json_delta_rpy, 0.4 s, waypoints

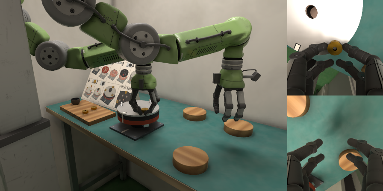R 372 -429 140, 0 0 -100, -84 -55 0, 49, tips 18 -33 147, 18 33 146, -18 33 147, -18 -32 147. L 322 -141 109, 0 0 -100, 32 -95 0, 28, tips 18 21 147, 18 -23 147, -18 -9 142, -18 10 142. Base. Camera -303 -528 406, 81 50 -30, 52 -85 -2

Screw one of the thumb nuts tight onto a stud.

{"right": {"position": {"x": 0.3, "y": 0.0, "z": -0.1}, "index": {"index_x": 0.0, "index_y": 0.3, "index_z": 0.0}, "middle": {"middle_x": 0.0, "middle_y": 0.3, "middle_z": 0.0}, "ring": {"ring_x": 0.0, "ring_y": -0.3, "ring_z": 0.1}}, "left": {"position": {"x": 10.8, "y": -9.6, "z": -0.1}, "rotation": {"roll": 0.0, "pitch": -0.4, "yaw": 54.3}, "grip": 0.29, "thumb": {"thumb_x": 0.0, "thumb_y": 5.1, "thumb_z": -0.3}, "index": {"index_x": 0.0, "index_y": -3.5, "index_z": -0.6}, "middle": {"middle_x": 0.0, "middle_y": -16.5, "middle_z": 3.6}, "ring": {"ring_x": 0.0, "ring_y": 14.7, "ring_z": 2.8}}}
